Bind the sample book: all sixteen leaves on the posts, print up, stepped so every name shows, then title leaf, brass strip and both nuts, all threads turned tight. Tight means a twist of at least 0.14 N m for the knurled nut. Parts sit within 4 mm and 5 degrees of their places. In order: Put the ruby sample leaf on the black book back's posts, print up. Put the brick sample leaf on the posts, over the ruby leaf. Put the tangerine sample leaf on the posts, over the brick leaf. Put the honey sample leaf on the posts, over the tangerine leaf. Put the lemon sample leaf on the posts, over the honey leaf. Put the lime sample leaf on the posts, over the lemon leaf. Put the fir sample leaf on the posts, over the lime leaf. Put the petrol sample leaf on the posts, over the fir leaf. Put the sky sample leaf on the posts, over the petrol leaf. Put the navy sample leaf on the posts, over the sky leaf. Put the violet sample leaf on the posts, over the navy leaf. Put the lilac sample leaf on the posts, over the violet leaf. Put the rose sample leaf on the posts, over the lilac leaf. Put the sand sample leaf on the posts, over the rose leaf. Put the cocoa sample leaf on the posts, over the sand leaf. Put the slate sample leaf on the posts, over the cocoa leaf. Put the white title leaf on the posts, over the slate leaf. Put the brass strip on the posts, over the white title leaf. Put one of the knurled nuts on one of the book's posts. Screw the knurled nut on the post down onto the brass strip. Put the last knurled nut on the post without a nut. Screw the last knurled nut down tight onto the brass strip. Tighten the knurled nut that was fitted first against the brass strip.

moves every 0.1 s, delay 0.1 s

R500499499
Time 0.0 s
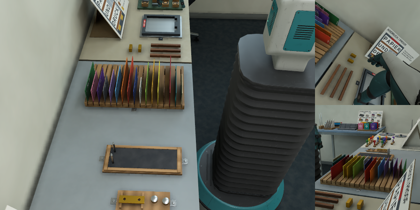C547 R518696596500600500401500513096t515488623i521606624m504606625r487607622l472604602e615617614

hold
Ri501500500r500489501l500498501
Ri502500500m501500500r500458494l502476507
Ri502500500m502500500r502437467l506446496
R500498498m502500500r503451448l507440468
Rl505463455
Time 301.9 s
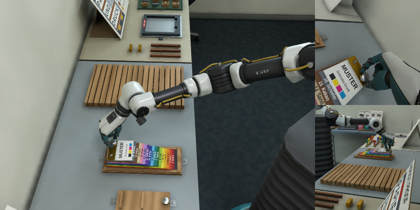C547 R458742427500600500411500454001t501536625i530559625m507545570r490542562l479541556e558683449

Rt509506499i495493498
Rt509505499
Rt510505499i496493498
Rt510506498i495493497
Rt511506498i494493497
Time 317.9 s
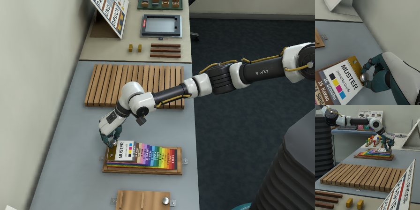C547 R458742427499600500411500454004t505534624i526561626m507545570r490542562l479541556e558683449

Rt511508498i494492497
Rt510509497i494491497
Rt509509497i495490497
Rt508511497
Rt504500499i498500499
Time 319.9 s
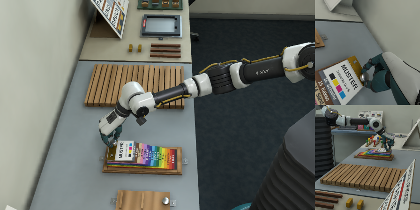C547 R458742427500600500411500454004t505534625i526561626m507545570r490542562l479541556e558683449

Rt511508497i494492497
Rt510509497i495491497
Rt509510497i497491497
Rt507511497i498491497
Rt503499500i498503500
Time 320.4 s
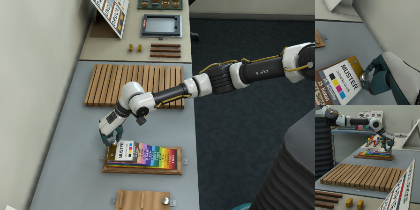C547 R458743427499600500411500454009t514530625i516563626m507545570r490542562l479541556e558683449

Rt502496500i498505500
Rt500496500i500504500
Rt494498500i506502500
Rt487503500i512498500
Rt485507500i514494500
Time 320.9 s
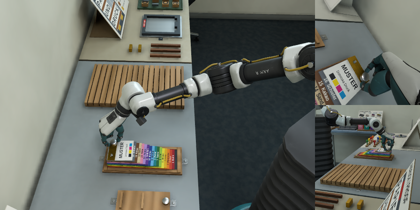C547 R458742427499600500411500454015t513526625i519568626m507545570r490542562l479541556e558683449

Rt490508499i510493499
Rt498509499i502492499
Rt505510499i496491498
Rt508510499i494490498
Rt509506499i495492498
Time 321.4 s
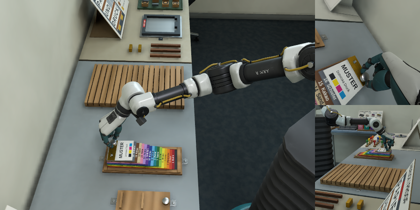C547 R458742427500600500411500454001t502536624i529559625m507545570r490542562l479541556e558683449

Ri496493498
Rt509505499i495493497
Rt510506499i494494497
Rt511506498i493493497
Rt512507497i494493497
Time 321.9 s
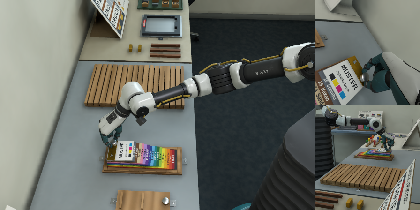C547 R458742427500600500411500454005t506533625i524561626m507545570r490542562l479541556e558683449

Rt511509497i494492497
Rt510510497
hold
Rt504500500i498501500
Rt503497500i499504500
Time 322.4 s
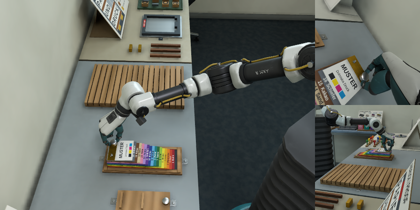C547 R458743427500600500411500454009t514530625i516564625m507545570r490542562l479541556e558683449

Rt502496500i499504500
Rt497498500i503503500
Rt490501500i510499500
Rt485505500i514495500
Rt487507500i512493500
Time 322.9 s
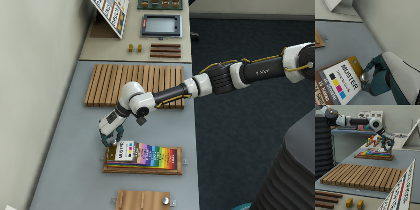C547 R458742427500600500411500454014t509527625i522567626m507545570r490542562l479541556e558683449

Rt495508499i505493499
Rt503510499i498491499
Rt508511499i494490498
Rt509507500
Rt509506499
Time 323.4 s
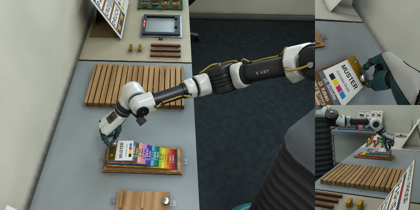C547 R458742427500600500411500454001t502536624i528559626m507545570r490542562l479541556e558683449

Rt509506499i495493497
Rt510506499
Rt511506498i494493497
Rt512506498i494493497
Rt513507498i494492497
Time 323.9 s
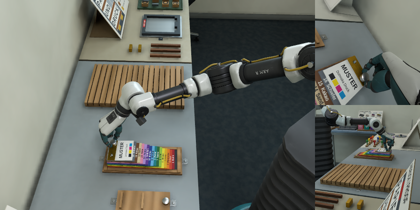C547 R458743427500600500411500454004t505534624i524562626m507545570r490542562l479541556e558683449

Rt513507498i494491497
hold
Rt511508498i498491498
Rt508505498i499496498
Rt507499499i498503499
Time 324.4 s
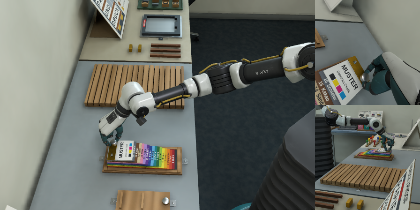C547 R458742427499600500411500454009t510530624i516563626m507545570r490542562l479541556e558683449

Rt507496500i498505500
Rt504497500i499504500
hold
Rt499499500
Ri501501500
Rt500501500i500499500
Rt499500500i500499500m500499503r500500502l500499502
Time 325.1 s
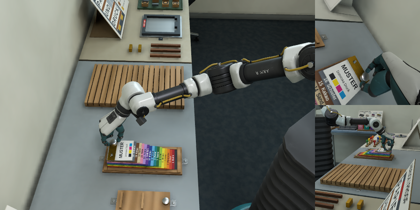C547 R458742427500600500411500454015t516526624i515568625m507545570r490542562l479541556e558683449

Ri499500500m500499504l500498503
Rt499496500i500503500r500500502
Rt499494500i500506500r500500502l500500502
hold
Rr500499501
hold
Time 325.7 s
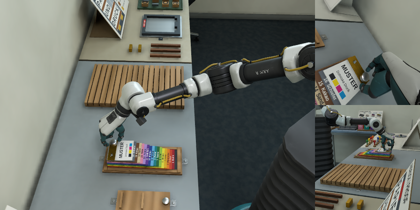C547 R458742427500600500411500454022t515521624i515573625m507544574r490541565l478539559e558683449

R501496499r500499501l501500500
R501493499
R503486498
R506480495
R514476487
R523476478
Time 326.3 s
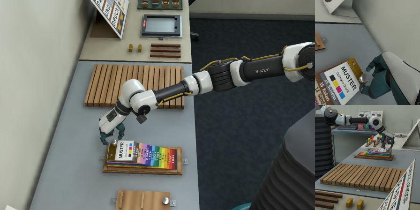C547 R458738426499600500411500454023t515520624i515574625m507544574r490540566l479539559e559681452

R532481467
R539486459
R545493453
R547498451
R547504450
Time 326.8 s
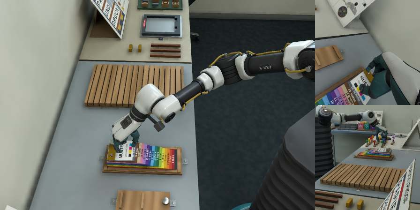C547 R475730409499600501411499454023t515520624i515574625m507544574r490540566l479539559e567682460

R546509451
R545514452500499499500
R542518455
R536522461500500499500
R530526468
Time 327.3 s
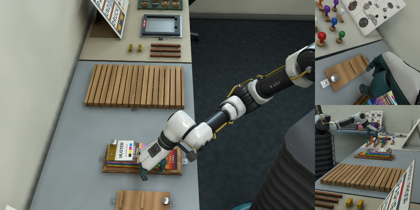C547 R498736384499600500411500454023t515520624i515574625m507544574r490540566l479539559e584703441

R520527479
R512525488
R505517495
R502507498
hold
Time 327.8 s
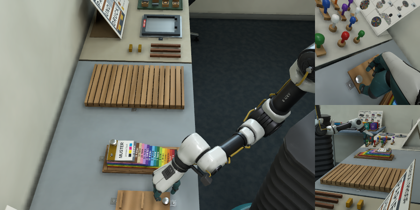C547 R507748374500600500411500454023t515520624i515574625m507544574r490540566l479539559e596711426

hold
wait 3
R499499499
hold
hold
hold
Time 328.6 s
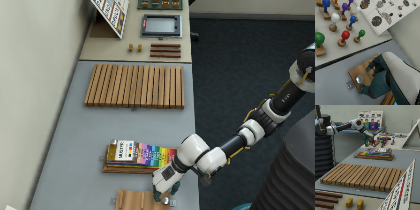C547 R507749374500600500411500454023t515520624i515574625m507544574r490540566l479539559e596711426

R501504499
R501511499
R501515500
R500515500
R500514499
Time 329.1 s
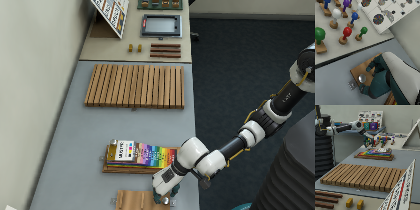C547 R507754374500600500411500454023t515520624i515574625m507544574r490540566l479539559e597711425

R501511499
R501505499
hold
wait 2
Rt500504500i500495500
hold
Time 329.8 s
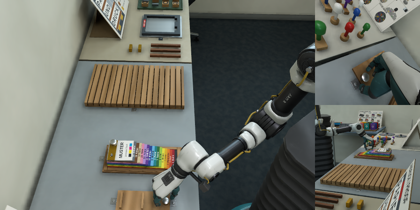C547 R507758374500600500411500454023t515520624i515574625m507544574r490540566l479539559e598712424

Rt500504500
Rt500503500i500495500
Rt500503500i500495500
Rt500503500i500494500
Rt500503501i500494500
Rt500503501i501494500
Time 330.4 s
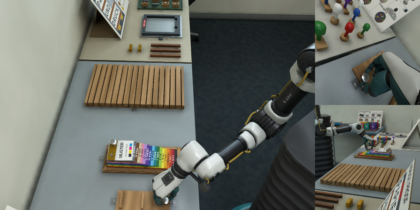C547 R507758374500600500411500454014t515527624i515568626m507544574r490540566l479539559e598712424

Rt500504500i501493500
Rt500502499i501496499
Rt500506498i501492498r500500499l500500499
Rt501511497i502488496m500500497r500500497l500500497
Rt501513497i502487496
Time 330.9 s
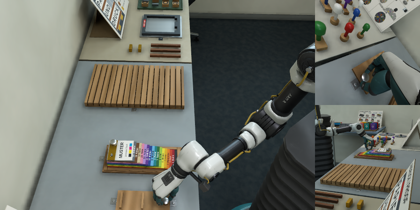C547 R507758374500600500411500454011t515528625i515564626m507544574r490540566l479539559e598712424

Rm500500497r500500497l501500497
Rm500500497r500500497
Rm500500497l501501498
Rm500500497r500500497l500500498
hold
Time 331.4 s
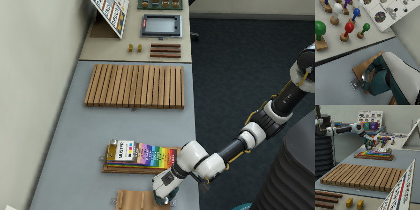C547 R507758374500600500411500454009t515529624i515563626m507544569r490540561l479540555e598712424

R501498500m500500497r500501497l500500498
R499489501
R496476502t502512497m500500497r500501498l500501498
R488464507
R480460515
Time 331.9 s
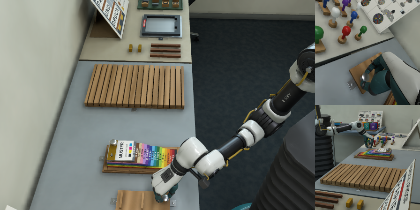C547 R506752375500600500411500454009t515529624i516563626m507544564r490541557l479540552e597711426

R467461525m500501499r500501499l500501499
R457464533
R449471539
R446478541r499501499
R445485542
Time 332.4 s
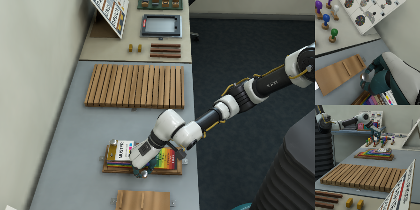C547 R486735391501600500411501454010t516529624i516563626m507545563r490542556l478541551e576699443

R446490541
R452495537
R459499531
R469504524
R478507517
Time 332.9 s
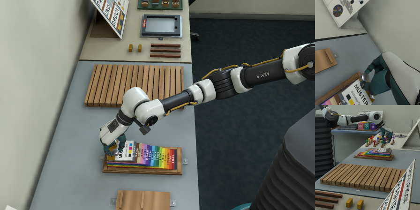C547 R460733410501600500411501454010t516529624i516563626m507545563r490542556l478542551e559686446

R489505509
hold
hold
hold
hold
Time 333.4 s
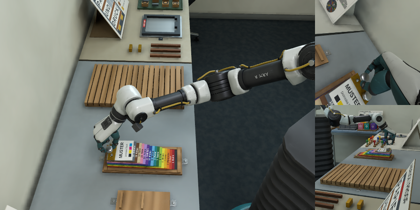C547 R456735414500600500411500454010t516529624i516563626m507545563r490542556l478542551e555685442

hold
R502498499
hold
R502498500
hold
R502498500
hold
R502499499
R502501499
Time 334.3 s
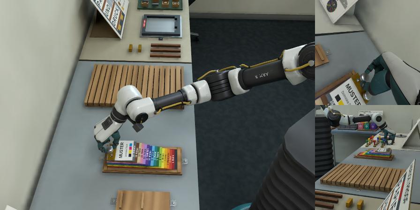C547 R456735414500600500411500454010t516529624i516563626m507545563r490542556l478542551e556685443

R503503499
R503504499
R503504499
R503503499
R502503500
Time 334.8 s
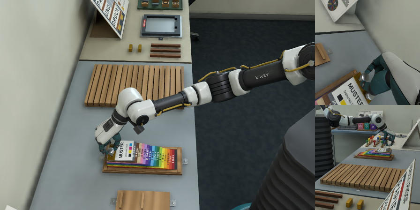C547 R457737414500600500411500454010t516529624i516563626m507545563r490542556l478542551e556686442

R502503500
R501502499
R501502499
R501502499
R502503499
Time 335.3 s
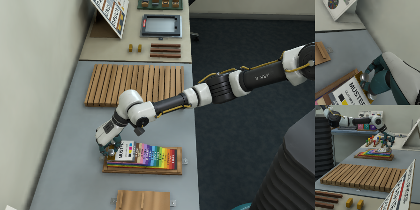C547 R457740414500600500411500454010t516529624i516563626m507545563r490542556l478542551e557687441

R502503500
R501502500
R501501500
hold
R502498500
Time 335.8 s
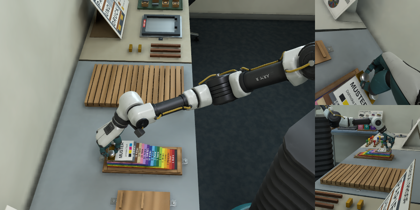C547 R457741414500600500411500454009t516529625i516563625m507545563r490542556l478542551e557687440

hold
hold
R501498499
hold
hold
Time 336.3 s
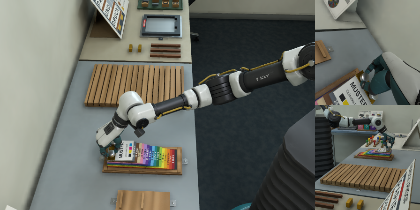C547 R457741414500600500411500454009t516529625i516563625m507545563r490542556l478542551e557687441

Rt501505499i501495499m500500501r500500501l500500501
Rt500496500i500504500m500500502r500499502
Rt499495500i501505500m500500503r500499502l500499502
Rt494497500i506503500r500499502l501499502
Rt488502500i511498500m500500502r500500502
Rt486506500i513494500m500500502r500500502l501500502
Rt490508500i509493500
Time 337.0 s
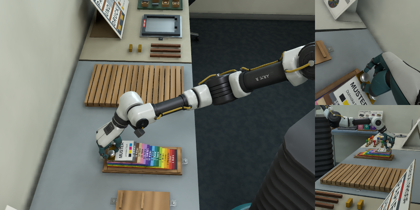C547 R457741414500600500411500454015t509525625i522566626m507545566r490541559l478541553e557687440

R502498500t498508500i502493499m500500502r500500501
Rt505510499i496491498r500500501
Rt508510499i494490498l500500501
Rt509506499i495492498
hold
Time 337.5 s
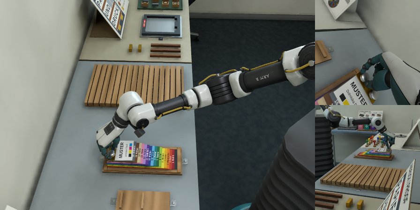C547 R457741414500600500411500454001t502535625i528558626m507545569r490541561l478541555e557687441

Rt509505499i495493497
Rt510506499i494493497m500500501r500500501
Rt511506499i494493497
Rt511507498i494493497
Rt511508497i494492496
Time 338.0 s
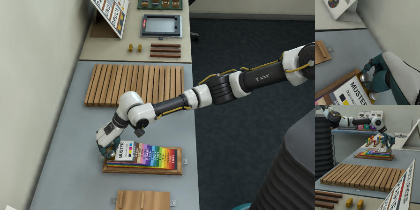C547 R457741414500600500411500454006t507532625i524561626m507545570r490541562l478541555e557687441

Rt510509497i495491497
Rt508510497
Rt504500500i498500500
Rt503497500i499503500
Rt501496500i499504500
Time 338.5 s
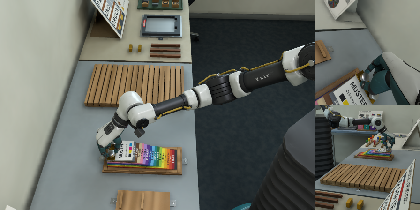C547 R457742414500600500411500454010t516529625i516564626m507545570r490541562l478541556e557687441

Rt497497500i503502500
Rt489500500i509500500
Rt485504500i514496500
Rt486507499i513493499
Rt494508499i506492499
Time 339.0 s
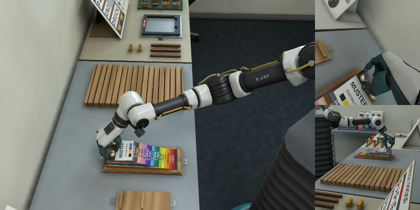C547 R457741414500600500411500454014t507526625i524566626m507545570r490541562l478541556e557687441

Rt502509499i498491498
Rt507510500i494490498
Rt509507500i494492498
hold
Rt509506499i495493497
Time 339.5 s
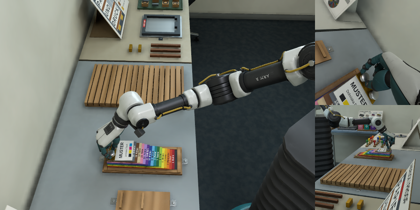C547 R457741414500600500411500454002t502535625i528558626m507545570r490541562l478541556e557687441

Rt510506499i495493497
Rt511506498i494493497
Rt511507498i494493497
Rt511508498i493492497
Rt510509497i494491497
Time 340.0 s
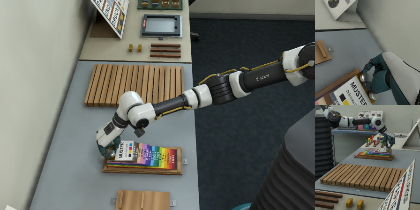C547 R457741414500600500411500454007t508531625i523562626m507545570r490541562l478541556e557687441

Rt509510497
Rt505500500i498499500
Rt503498500i499502500
Rt502496500i499504500
Rt500497499i501503499
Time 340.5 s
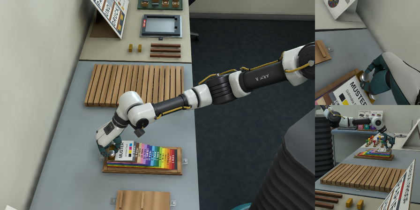C547 R457741414500600500411500454012t515528625i515565626m507545570r490541562l478541556e557687441

Rt493499499i507501499
Rt487503500i513497500
Rt485507500i514493500
Rt491508500i509492500
Rt499509500i501492499
